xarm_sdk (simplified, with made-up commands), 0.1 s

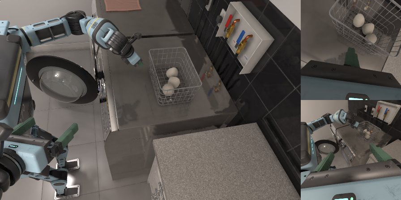R 290 -269 1157, 42 80 -43, 91 -39 17, 110. L 611 170 905, 55 16 -82, 33 -94 4, 0. Camera 439 -536 1609, 20 55 -81, 97 -21 9
right.set_servo_cartesian([290.2, -268.8, 1157.2, 158.1, -62.3, 86.4])
right.set_gripper_position(850)
left.set_servo_cartesian([611.3, 170.4, 904.6, 177.3, -34.5, 20.7])
left.set_gripper_position(0)

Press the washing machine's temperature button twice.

right.set_servo_cartesian([289.9, -268.6, 1157.5, 158.0, -62.3, 86.5])
left.set_servo_cartesian([562.5, 158.4, 881.9, 178.1, -33.4, 19.7])
left.set_gripper_position(3)
